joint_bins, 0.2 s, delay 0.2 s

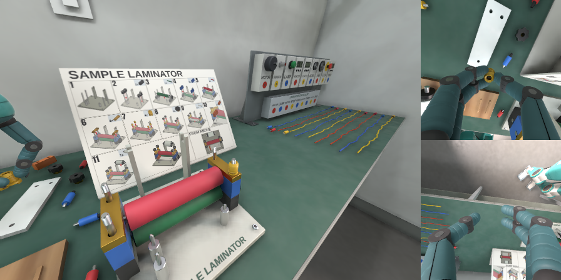R joints 136 96 -123 110 112 -83 -104, 388 -382 275, 0 0 -100, -71 70 0, 34, tips 0 -26 145, 12 25 147, -12 25 147. L joints 64 86 -62 115 -92 78 1, 397 349 107, 1 1 -100, 72 -69 0, 5, tips 0 12 145, 12 -12 146, -12 -9 146. Torso joints 480. Base. Head 0 26. Camera 200 0 266, 90 0 -44, 0 -100 0

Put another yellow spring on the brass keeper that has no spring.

127 127 127 128 128 129 128 68 128 128 128 128 128 128 128 128 128 140 110 131 140 130 141 161 0 128 128 128 128 128 128 128 128 128 129 128 128 128 128 128
